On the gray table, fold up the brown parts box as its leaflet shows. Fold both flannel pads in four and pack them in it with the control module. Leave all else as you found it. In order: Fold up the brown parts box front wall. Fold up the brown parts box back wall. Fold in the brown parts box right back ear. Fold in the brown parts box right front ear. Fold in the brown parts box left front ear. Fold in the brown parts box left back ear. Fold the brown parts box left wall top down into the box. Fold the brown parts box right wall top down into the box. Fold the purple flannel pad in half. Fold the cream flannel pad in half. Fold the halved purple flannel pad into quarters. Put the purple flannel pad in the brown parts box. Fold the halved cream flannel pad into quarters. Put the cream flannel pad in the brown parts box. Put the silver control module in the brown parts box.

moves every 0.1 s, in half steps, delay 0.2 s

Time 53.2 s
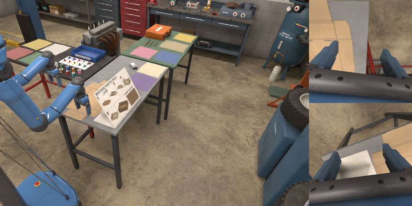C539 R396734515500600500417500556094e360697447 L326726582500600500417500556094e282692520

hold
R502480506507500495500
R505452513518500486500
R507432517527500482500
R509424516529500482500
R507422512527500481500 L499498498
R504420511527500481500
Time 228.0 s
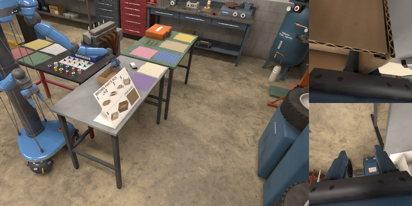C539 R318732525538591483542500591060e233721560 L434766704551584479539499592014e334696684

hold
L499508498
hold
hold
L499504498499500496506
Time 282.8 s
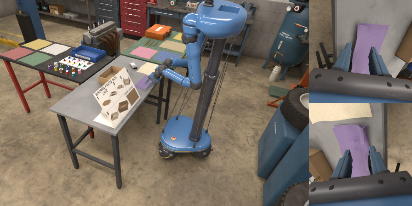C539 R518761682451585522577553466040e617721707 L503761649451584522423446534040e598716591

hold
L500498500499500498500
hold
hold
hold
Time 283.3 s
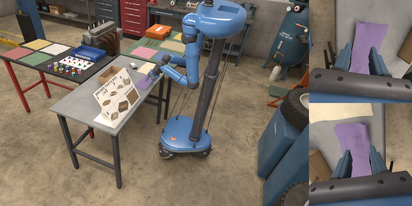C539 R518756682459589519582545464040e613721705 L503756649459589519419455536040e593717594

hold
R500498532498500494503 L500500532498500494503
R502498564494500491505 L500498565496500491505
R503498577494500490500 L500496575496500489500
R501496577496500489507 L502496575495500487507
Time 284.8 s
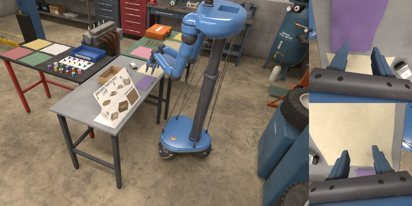C539 R520757728481598508589520460050e607721708 L505757694481598508411479540050e561719624

R507508571498500490500 L502510570496500489500
R507510571497500488500 L503510572496500489500
R507510571496500489500 L503508572496500489500
R505508565496500491500 L503506566496500491500
R503504540498500494500 L503504540
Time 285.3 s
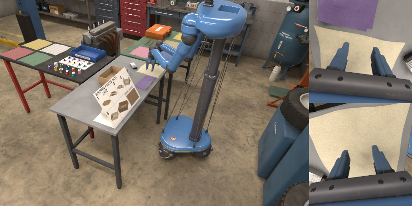C539 R522760747492600504591509460050e599719713 L505760714492600503409491540050e552712642

hold
L501498497502500499500
hold
hold
hold
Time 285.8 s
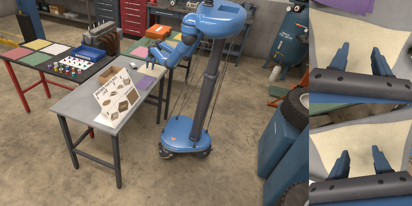C539 R523760754495600502591505460050e595718717 L506760721495600502409495540050e548706651

L499502503
hold
L500500500
hold
hold
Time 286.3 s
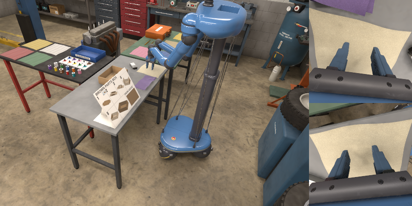C539 R522761754495600502591505460050e595718717 L506761721495600502409495540050e548706651

R494520502499500496500 L496518501499500498500
R489538504498500494500 L494538502498500494500
R490540506498500494500 L494542502497500493500
R496534501498500494500 L497534503498500494500
R500526500 L500524500
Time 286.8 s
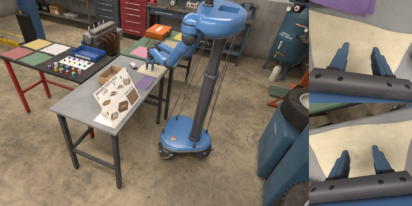C539 R521766755498600501591502460050e593717718 L505766722498600501408498540050e547705652

R502516499 L502516499
R502510499 L502510499500500500500
R502508499 L502508499
R500506500 L500506500
L500506500
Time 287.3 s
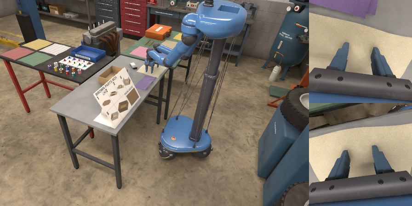C539 R521771755500600500591500460050e592717719 L505772722500600500408500540050e545704653

R500504500
hold
R500504500500500500495 L500506500500500500495
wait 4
R498506501
R498506501500500500496 L500508500500500500496
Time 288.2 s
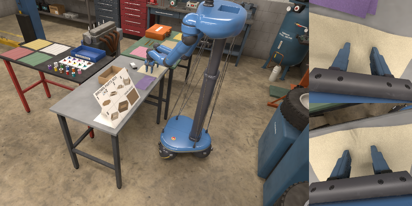C539 R521772755500600500591500460045e592717719 L505772722500600500408500540045e545704654

hold
hold
hold
R500506500500500500496 L500508500500500500496
hold
hold
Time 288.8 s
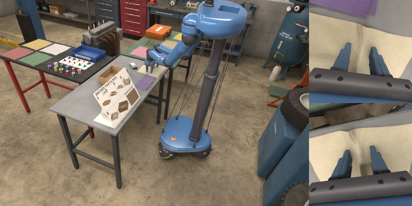C539 R521772755500600500591500460042e592717719 L505772722500600500408500540042e545703654

hold
R500506500500500500496 L499508498500500500496
hold
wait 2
R498506501500500500496 L502508499500500500495
hold
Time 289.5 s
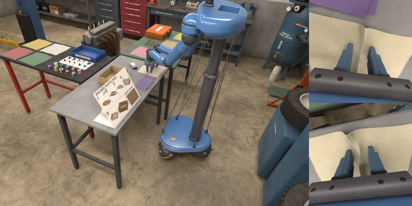C539 R521772755500600500591500460034e592717719 L505772722500600500408500540034e545704654

hold
hold
R500506500500500500496 L499508498498500501496
hold
hold
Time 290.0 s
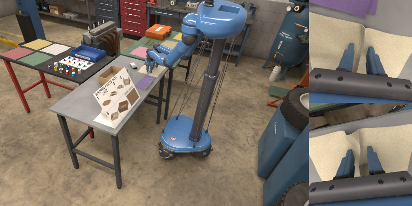C539 R521772755500600500591500460030e592717719 L505772722500600501408500540029e545704654

hold
R501506502500500500495 L500508500500500500496
hold
hold
hold
R500506500499500498496 L499508498500500500496
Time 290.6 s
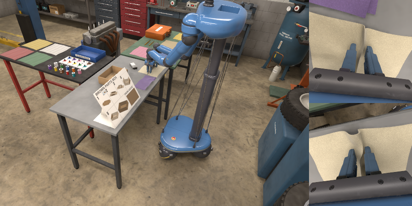C539 R521772755500600500592500460021e592717719 L505772722500600500408500540022e545704654

hold
hold
hold
R500506500500500500496 L499508498500500500495
hold
hold
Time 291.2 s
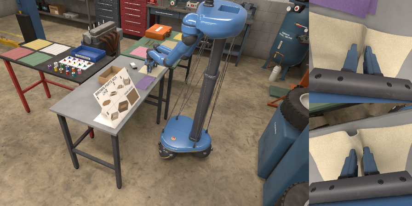C539 R521772755500600500591500460018e592717719 L505772722500600500408500540018e545704654

hold
R500506500500500500493 L500508500499500498493
R500506500500500500493 L500508500499500498493
hold
L501508497
hold
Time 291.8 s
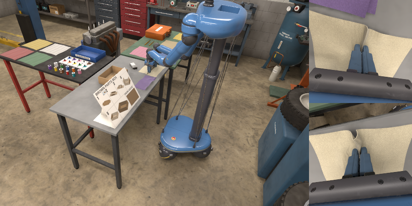C539 R521772755500600500592500460007e592717719 L505772722500600500408500540005e545703654

hold
hold
hold
hold
L501508497498500501500
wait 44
R501504502 L501506497
R501502502500500500507 L501504497499500498508
R500500500
